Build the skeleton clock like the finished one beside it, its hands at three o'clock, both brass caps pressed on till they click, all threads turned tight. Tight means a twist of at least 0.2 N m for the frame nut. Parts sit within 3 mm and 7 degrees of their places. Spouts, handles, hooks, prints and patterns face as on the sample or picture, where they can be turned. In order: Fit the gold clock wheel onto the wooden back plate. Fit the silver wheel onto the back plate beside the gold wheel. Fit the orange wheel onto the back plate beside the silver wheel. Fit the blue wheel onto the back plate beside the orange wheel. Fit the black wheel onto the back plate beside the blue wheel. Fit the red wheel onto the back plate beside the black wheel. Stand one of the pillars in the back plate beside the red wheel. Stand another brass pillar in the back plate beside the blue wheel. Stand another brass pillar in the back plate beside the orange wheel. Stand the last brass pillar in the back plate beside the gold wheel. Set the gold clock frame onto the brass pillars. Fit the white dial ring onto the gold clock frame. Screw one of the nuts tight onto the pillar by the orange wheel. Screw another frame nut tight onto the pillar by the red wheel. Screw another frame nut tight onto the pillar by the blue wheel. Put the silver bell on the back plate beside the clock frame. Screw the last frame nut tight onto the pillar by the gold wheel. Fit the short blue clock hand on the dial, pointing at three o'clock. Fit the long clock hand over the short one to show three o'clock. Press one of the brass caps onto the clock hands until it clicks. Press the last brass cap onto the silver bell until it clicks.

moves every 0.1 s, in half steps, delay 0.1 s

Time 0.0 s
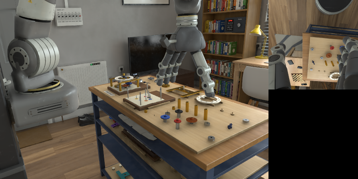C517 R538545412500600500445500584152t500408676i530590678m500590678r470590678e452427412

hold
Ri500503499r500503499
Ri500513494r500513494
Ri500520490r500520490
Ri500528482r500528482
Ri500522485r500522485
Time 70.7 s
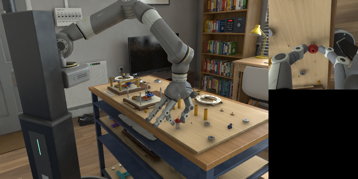C517 R542599459497600499407496462027t500473676i530624657m500523678r470625657e497476528

Rt500515495i500492507m500478492r500492507
Ri500492506m500479492r500492506
R500496500i500492506r500492506
R500482500i500494504r500494504
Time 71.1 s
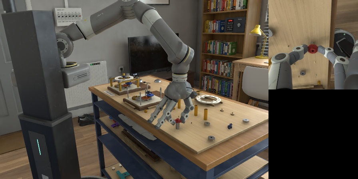C517 R542599459496600499407496462024t500474675i530614666m500521678r470615666e497476528

R497466507i500494504
R489456535500496500500i500497502
R478456567500492500500i500497502r500497502
R468464597500490500500r500495503
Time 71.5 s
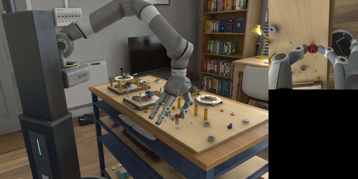C517 R541592462497600499408497461024t500474675i530607671m500521678r470608670e494472531

R464472616500488500500
R462478622499486503500r500498501
R461480623499488503500r500498501
R461484623501488502500
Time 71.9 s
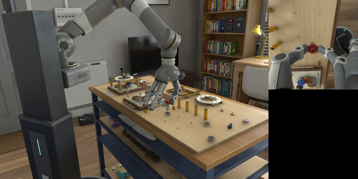C517 R534586485497600498412497453024t500474675i530606672m500521678r470604673e481461547

R462484622501486502500
R462482622501486502500r500498501
R462482625501488502500
R461484623501488502500
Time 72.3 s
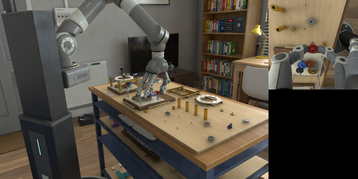C517 R525582512497600498417497445024t500474675i530606672m500521678r470602673e464453561

R463484619501488502500r500498501
R467488610501488502500e432484530
R468492597500490500500e442488524
R474496580500492500500
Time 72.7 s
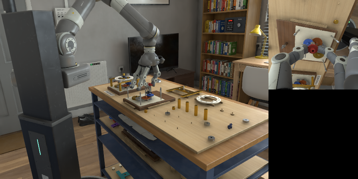C517 R516578541497600497423496436024t500474675i530606672m500521678r470600674e444449572

R480500564501492502500
R490506541
R495510522
R496508509
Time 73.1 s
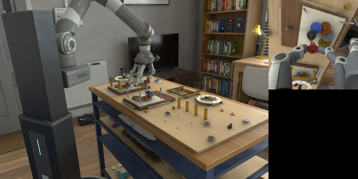C517 R513579553497600497426496433024t500474675i530606672m500521678r470600674e439449575

hold
R499500498
hold
hold
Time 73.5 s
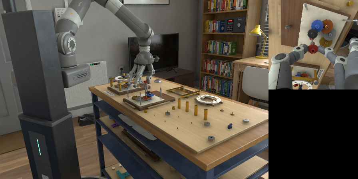C517 R512580554497600497426496433024t500474675i530606672m500521678r470600674e439449576

R500504500501498497500
R502510499500500496500
R502510499
R500510500
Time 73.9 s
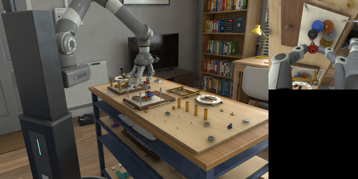C517 R513581554499600497426497433024t500474675i530606672m500521678r470600674e439450576

R500510500
R500510500
R500512500
R500512500
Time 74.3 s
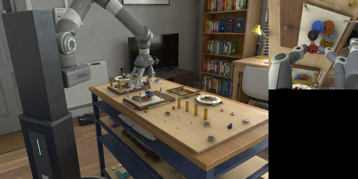C517 R513583554499600497426497433024t500474675i530606672m500521678r470600674e440451577

R500510500
R500510500
R500510500
R500510500
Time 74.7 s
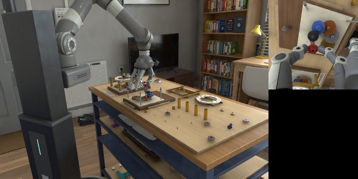C517 R513586554499600497426497433024t500474675i530606672m500521678r470600674e442452577

R500510500
R500510500
R500512500
R499512498
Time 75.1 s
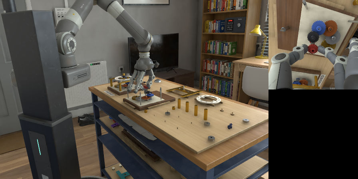C517 R513588554499600497426497433024t500474675i530606672m500521678r470600674e443454578

R499510498
R500510500
R500510500
R500510500
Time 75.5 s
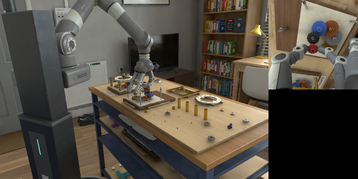C517 R513591554499600497426497433024t500474675i530606672m500521678r470600674e444455579

R500510500
R500510500
R499506498
hold
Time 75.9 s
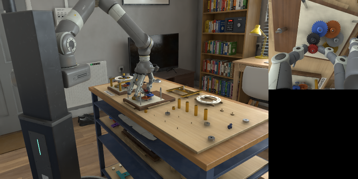C517 R513593554499600497426497433024t500474675i530606672m500521678r470600674e445456579

hold
Rt500508498m500490497
Rt500501500m500499500
Rt500498500m500501500
R500500500t500497500m500503500
Rt500497500m500504500
Rt500497500m500504500
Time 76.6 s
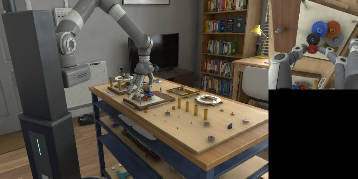C517 R513593554499600497426497433029t500471676i530606672m500524678r470600674e445456579

R500500500
Rt500499500i500509494m500503500r500512493
Ri500514490r500515490
Ri500513490m500502500r500514491
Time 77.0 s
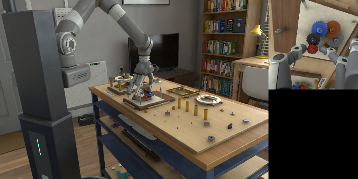C517 R513593554499600497426497433035t500469676i530609669m500527678r470605672e445456579

R500492500i500510492r500511491
R500478500i500505496r500511491
R500472500i500508493
R498474501i500505495r500506495
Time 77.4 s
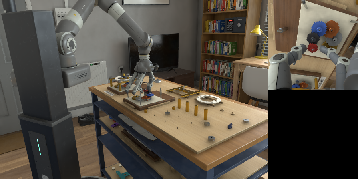C517 R513589554499600497426497433036t500469676i530621660m500529678r470622659e443454578

R500482500
Ri500502498
Ri500505496r500501499
Ri500505496
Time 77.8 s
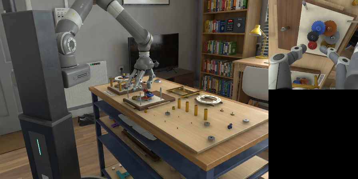C517 R513587554499600497426497433036t500469676i530621660m500529678r470624658e442453578

hold
R502492499i500500499m500499500
R506476494
R522464479500498500500i500502498
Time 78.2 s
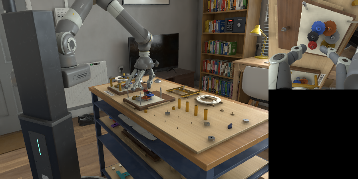C517 R513586554499600497426497433036t500469676i530623659m500529678r470624657e442453578

R549462458
R574470438499498503500
R591484423
R597496414499498503500
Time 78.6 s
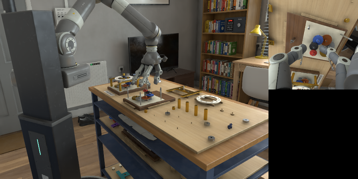C517 R525579543498600497427496432036t500469676i530623659m500528678r470624657e448452573

R597504414499496503500
R593510419
R584518427500498500500
R569526441500498500500
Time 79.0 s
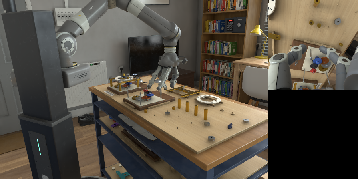C517 R546580525496600496428494431036t500469676i530623659m500528678r470624657e469460565

R551536457
R531536474
R513530490499500498500
R503518501
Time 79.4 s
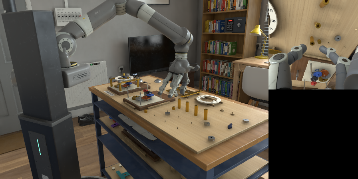C517 R556587516495600496429494430036t500469676i530623659m500528678r470624657e482470558

R499508503
hold
hold
hold
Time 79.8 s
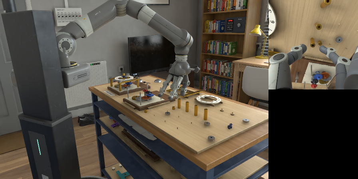C517 R556589516495600496429494430036t500469676i530623659m500528678r470624657e483471558

R500510500t500505500i500502498m500495500
R499522498
R499532498t500505500m500495500
R500532500t500505500m500495500
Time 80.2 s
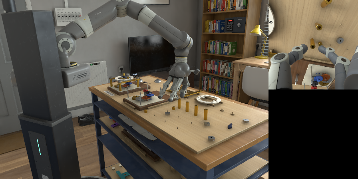C517 R556593516495600496429494430027t500473676i530622659m500524678r470624657e484473558

R500524500t500505500m500495500
R500512500t500505500m500495500
R498506501t500505500m500495500
Rt500505500m500495500
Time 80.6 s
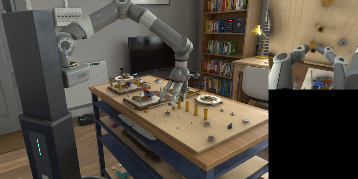C517 R556597516495600496429494430018t500478676i530622659m500519678r470624657e485475558

Rt500505500m500495500
Rt500502500m500498500
Rt500505498i500501499m500492497r500498502
Rt500510496i500498502m500484493r500494505
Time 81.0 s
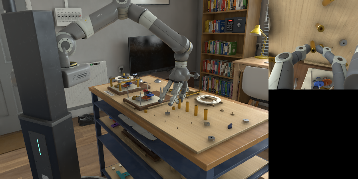C517 R556597516495600496429494430012t500481676i530622660m500516679r470624657e485475558

Rt500514494i500494505m500478490r500493506
Ri500492506m500479490r500492506
R500496500t500514494i500491507m500479490r500492506
R500484500i500494504r500492506
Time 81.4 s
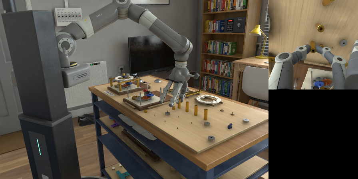C517 R556597516495600496429494430009t500482675i530613667m500514678r470617663e485475558

R500468500i500497502r500492505
R494444506r500492505
R487426517500498500500i500496502r500492505
R469420540500494500500r500492505
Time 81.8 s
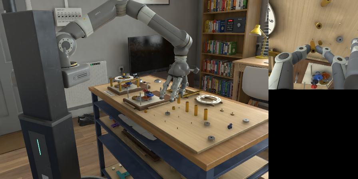C517 R555588517496600496429494430009t500482675i530609670m500514678r470607669e482471559

R452426563500494500500r500492505
R439440580498492501500i500495503r500492504
R433454586499490503500i500494503
R430466592499490503500
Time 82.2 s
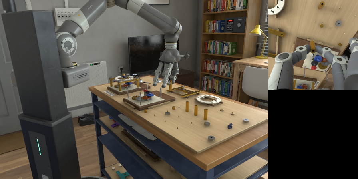C517 R542572534497600496434494425009t500482675i530602673m500514678r470597675e463456566

R428474593499490503500r500497501
R428478593501490502500i500497501
R431482590501492502500
R437488581501492502500i500497501
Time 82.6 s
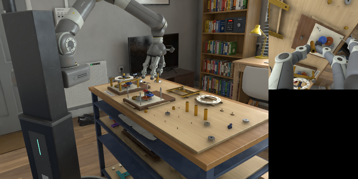C517 R529567552497600496438494421009t500482675i530598675m500514678r470594676e449450571

R445498571498492501500
R457510557498494501500
R470520539501496502500
R485524521
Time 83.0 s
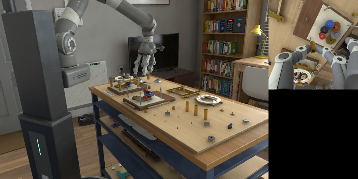C517 R517569567497600495443494418009t500482675i530595676m500514678r470594676e435448575

R495520508
R498510501
hold
hold
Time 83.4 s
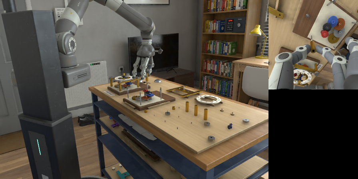C517 R516571568496600495443494418009t500482675i530595676m500514678r470594676e436449576

hold
R501500502
R501504502
R501508502499500498500
R501510502
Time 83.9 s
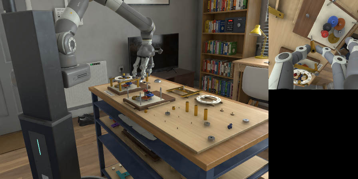C517 R516572568496600495443494418009t500482675i530595676m500514678r470594676e436449577

R501510502
R500512500
R500512500
R500510500
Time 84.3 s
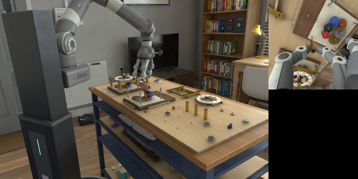C517 R517574568497600495443494418009t500482675i530595676m500514678r470594676e437450578

R500508500
R500510500
R500510500
R500510500
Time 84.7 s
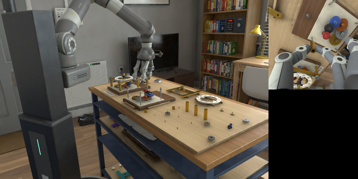C517 R517577568497600495443494418009t500482675i530595676m500514678r470594676e438451578

R500510500
R500510500
R500510500
R500510500
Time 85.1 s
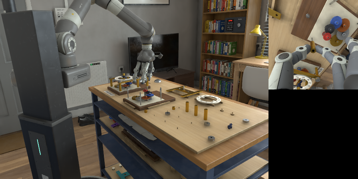C517 R517579568497600495443494418009t500482675i530595676m500514678r470594676e439453579

R500510500
R500510500
R502510499
R502510499
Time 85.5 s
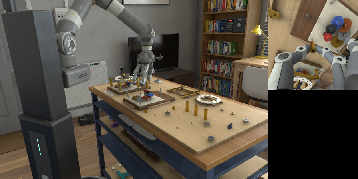C517 R517582568497600495443494418009t500482675i530595676m500514678r470594676e440454580

R500510500
R500512500
R500512500
R500510500
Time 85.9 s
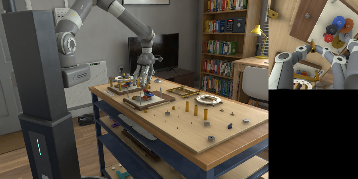C517 R517584568497600495443494418009t500482675i530595676m500514678r470594676e441455581

R500510500
R500510500
R502510499
R502510499
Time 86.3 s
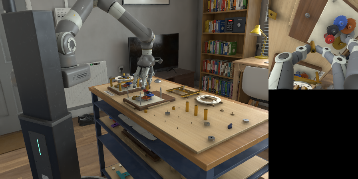C517 R516587568497600495443494418009t500482675i530595676m500514678r470594676e442457582

R500510500
R500510500
R502512499
R502512499
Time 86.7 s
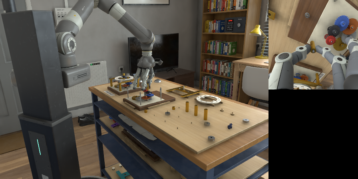C517 R516589568497600495443494418009t500482675i530595676m500514678r470594676e442458582

R500510500
R500510500
R502510499
hold
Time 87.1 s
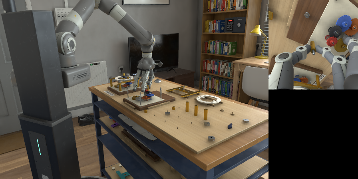C517 R516591568497600495443494418009t500482675i530595676m500514678r470594676e443459583

R500500500
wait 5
Rt500512496i500499500m500481492
Rt500505498m500491497
Rt500499500i500501500m500501500
R503500501t500498500i500501500m500502500
Rt500497500m500503500
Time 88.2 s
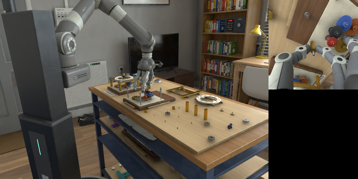C517 R516591568497600495443494418011t500482675i530595676m500515678r470594676e444459583

R500500500t500496500m500503500
Rt500490500i500511494m500510500r500511494
Ri500517491m500510500r500517491
Ri500517490r500517491
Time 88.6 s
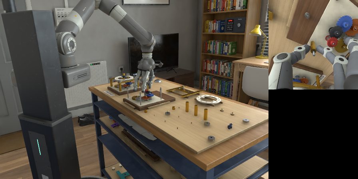C517 R517591568497600495443494418020t500477676i530597675m500520678r470596676e444459583

Rt500496500i500516489r500519488
Ri500513490r500514490
R500488500i500510492r500511491
R500472500i500506495
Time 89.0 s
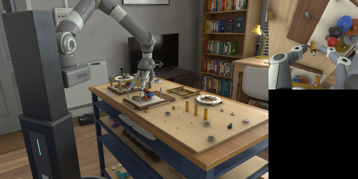C517 R517591568497600495443494418034t500470676i530618662m500528678r470619662e444459583

R511454484r500503497
R526442463r500504496
R549450435500498500500i500501499
R566468412
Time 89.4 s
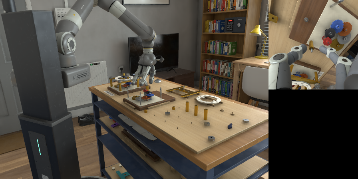C517 R519582565497600495443494418035t500470676i530624658m500528678r470621660e443454579

R574486398r500505496
R576496395500498500500
R578502393500498500500
R577504396r500501499
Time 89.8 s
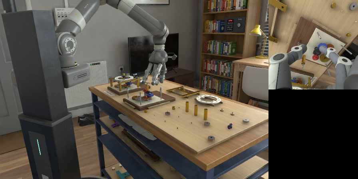C517 R535578543497600495444494417035t500470676i530624657m500528678r470624658e457455570

R577504396500498500500
R574506396
R570512403
R563518412
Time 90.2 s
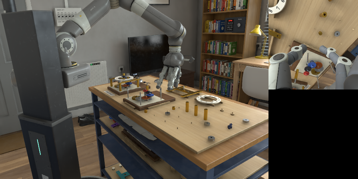C517 R552579520496600495445494416035t500470676i530624657m500528678r470625656e475462559

R550526432499498498500
R534534453
R520534476
R508528490
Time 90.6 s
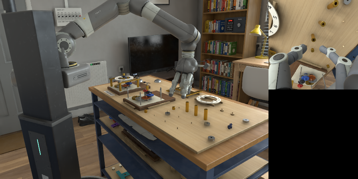C517 R563585504496600495446493416035t500470676i530624657m500528678r470625656e487471549

R502516499
hold
hold
hold
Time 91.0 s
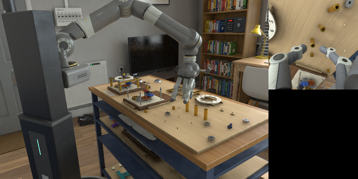C517 R564589503496600495446494416035t500470676i530624657m500528678r470625656e489473548

hold
R497510499t500501500m500498500
R497522499t500505500m500495500
R497532499
